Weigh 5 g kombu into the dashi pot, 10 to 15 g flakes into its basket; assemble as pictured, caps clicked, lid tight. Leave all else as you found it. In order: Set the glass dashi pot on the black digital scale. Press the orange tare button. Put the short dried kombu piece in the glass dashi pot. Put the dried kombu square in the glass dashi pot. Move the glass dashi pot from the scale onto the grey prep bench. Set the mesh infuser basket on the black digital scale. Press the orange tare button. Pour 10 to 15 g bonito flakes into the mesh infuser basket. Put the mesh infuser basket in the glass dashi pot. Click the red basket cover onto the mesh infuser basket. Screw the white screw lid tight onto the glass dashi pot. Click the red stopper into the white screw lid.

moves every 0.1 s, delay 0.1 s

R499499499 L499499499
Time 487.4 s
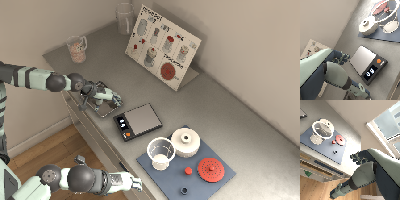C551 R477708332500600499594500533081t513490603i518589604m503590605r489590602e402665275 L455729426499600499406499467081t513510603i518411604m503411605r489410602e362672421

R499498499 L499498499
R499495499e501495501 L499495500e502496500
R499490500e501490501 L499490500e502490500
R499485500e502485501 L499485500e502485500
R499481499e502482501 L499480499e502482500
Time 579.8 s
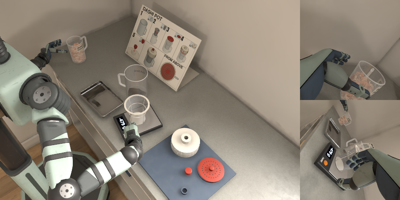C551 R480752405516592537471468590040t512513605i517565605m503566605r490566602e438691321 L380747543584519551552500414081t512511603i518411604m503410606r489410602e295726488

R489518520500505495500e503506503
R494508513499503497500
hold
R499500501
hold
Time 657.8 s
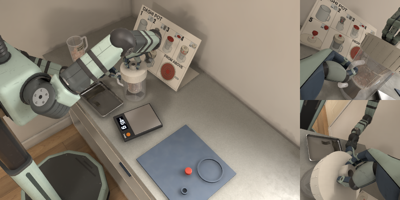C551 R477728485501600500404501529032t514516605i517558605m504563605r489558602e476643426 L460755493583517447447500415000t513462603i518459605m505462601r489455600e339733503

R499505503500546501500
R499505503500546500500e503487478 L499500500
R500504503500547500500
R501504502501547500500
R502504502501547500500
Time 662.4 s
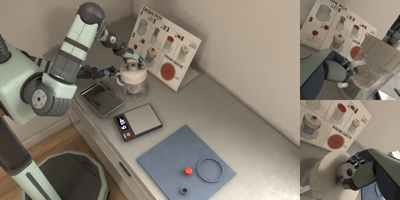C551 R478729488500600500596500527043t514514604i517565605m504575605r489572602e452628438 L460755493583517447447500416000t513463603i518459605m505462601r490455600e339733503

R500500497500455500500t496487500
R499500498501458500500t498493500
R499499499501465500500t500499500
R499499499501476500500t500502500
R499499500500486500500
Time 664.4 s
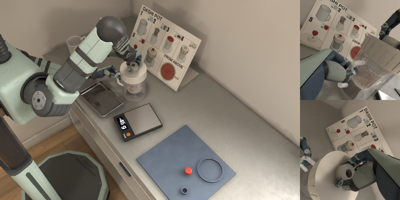C551 R478728488500600500538500592038t513510604i518560605m503562605r489557603e469626418 L460755493583517447447500415000t513462603i518459605m505462601r490456600e339733503

Rt503539486i499478492m501487496
Rt502536488m501486496r500498500
R500499499i500477492r501493498
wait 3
R499500498
R500502497
R500503497500504500500
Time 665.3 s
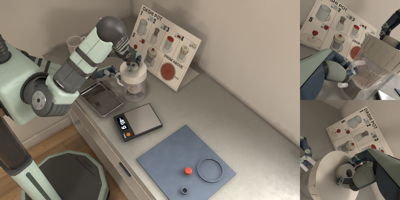C551 R477729488500600500538500592035t514513605i516559605m503561605r489554602e469626418 L460755493583517447447500416000t513463603i518459605m505462601r490456600e339733503

R500504497500511500500t502541484i500475491m501485495
R500504498500517500500t503545480i500473489m501483494r501494498
R501504498500520500500t504548477i501470488m501482494r501493498
R501504498500522500500i498471488m500482493
R501503498499523500500i494477490
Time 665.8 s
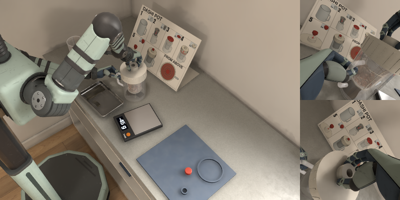C551 R478729488500600501557499582033t511513604i523555605m504561605r490555602e465625422 L460755493583517447446500416000t513462603i518459605m505462601r490456600e339733503

R501504497499523500500t508548477i496475489m500481493
R501504497500523500500e489506520
R502503496500523500500
R502503496499523500500t513548477i496477490r501490497
R501504496499524500500t516549476i496478490
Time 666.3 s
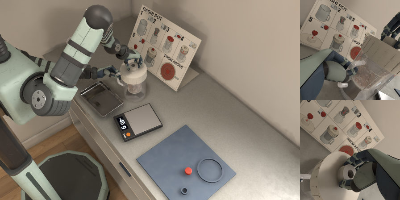C551 R478729488500600501584499554032t504513604i521554605m504561605r489557603e458626432 L460755493583517447446500416000t513462603i518459605m505462601r490455600e339733502

R501504496500525500500
R501504496500523501500t522550476i500479491m500483494r501489496
R501504495499520501500
R501503495499515501500t526551475i498482492r501489496
R500503496
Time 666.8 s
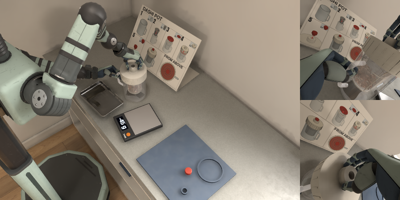C551 R479729488501600501598499520030t498512602i521550603m504560605r489558603e452629439 L460755493583517447446500416000t513462603i518459605m505462601r490455600e340733503

hold
Rt526552474m500484494r501491497
hold
hold
hold
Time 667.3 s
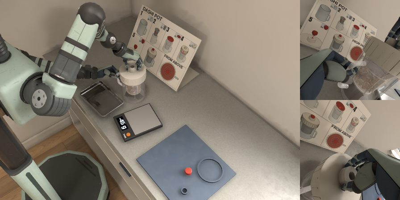C551 R478729488500600500599500516032t499511603i517552604m504559605r488557602e451629440 L460755493583517447446500416000t513462603i518459605m505462601r490456600e339733503

hold
Rt523550478i500484493m500486495r501492498
Rt514524497i500493497m500494498r500496499
Rt500499500i499500500m500499500r501500500
Ri499501500m500501500r500501500
Ri499502500
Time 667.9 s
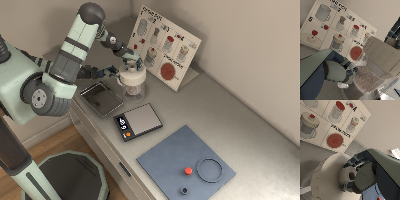C551 R478729488500600500599500515034t497509602i518551604m504559605r488557602e452630440 L460755493583517447446500416000t513462603i518459605m505462601r490456600e339733503

Rt502502500m500502500r500502500
Rt502501500i500502500m500503500r500503500
Rt505498501i500507501m500507501r500506500 Lt509465476
Rt511499502i500514502m500513501r500508500
Rt515499502i500516501m499517500r501510500
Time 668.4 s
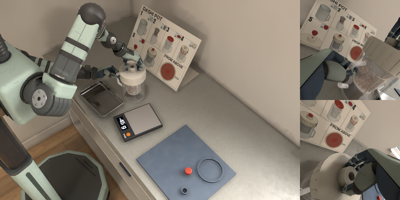C551 R479730487500600500599500513039t498506602i517555604m504561604r488561602e452630441 L460755493583517447446500416000t513462603i518459605m505462601r490456600e339733503

Rt516499501i501519500m499519499r501509500
Rt507500501i501517499m499515499
Rt501501500i501513499m500502500
Ri501506499m500498501
Rt498502500i500496501m501494501
